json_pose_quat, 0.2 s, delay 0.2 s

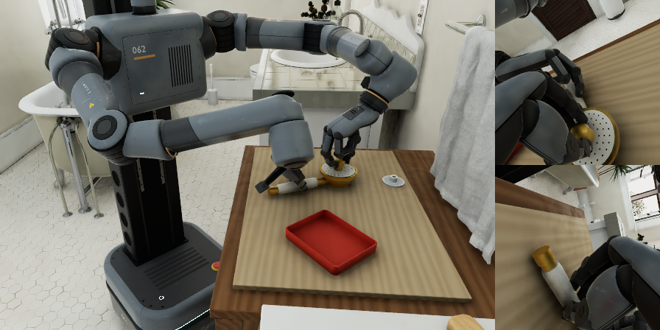R 549 86 34, 7 54 -84, -95 30 12, 14, tips 17 25 123, 24 57 125, 6 54 125, -14 43 56. L 586 179 72, 0 1 -100, 37 93 1, 17, tips 16 -27 123, 25 -60 125, 6 -61 124, -13 -41 62. Camera 1071 -497 490, -68 56 -47, 64 77 -1
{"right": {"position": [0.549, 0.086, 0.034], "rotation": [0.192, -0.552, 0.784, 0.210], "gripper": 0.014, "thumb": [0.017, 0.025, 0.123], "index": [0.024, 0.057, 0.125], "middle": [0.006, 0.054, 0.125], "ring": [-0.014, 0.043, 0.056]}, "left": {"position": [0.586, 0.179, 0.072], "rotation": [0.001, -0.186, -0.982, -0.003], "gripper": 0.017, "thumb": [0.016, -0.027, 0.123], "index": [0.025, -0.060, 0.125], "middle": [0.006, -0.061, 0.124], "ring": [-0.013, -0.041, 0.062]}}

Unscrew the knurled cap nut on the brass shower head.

{"right": {"position": [0.549, 0.086, 0.033], "rotation": [0.191, -0.553, 0.783, 0.209], "gripper": 0.000, "thumb": [0.027, 0.080, 0.090], "index": [0.021, 0.023, 0.106], "middle": [0.006, 0.025, 0.104], "ring": [-0.013, 0.043, 0.056]}, "left": {"position": [0.588, 0.179, 0.073], "rotation": [0.001, 0.229, -0.973, 0.000], "gripper": 0.002, "thumb": [0.019, -0.045, 0.118], "index": [0.024, -0.050, 0.121], "middle": [0.006, -0.051, 0.120], "ring": [-0.013, -0.042, 0.058]}}
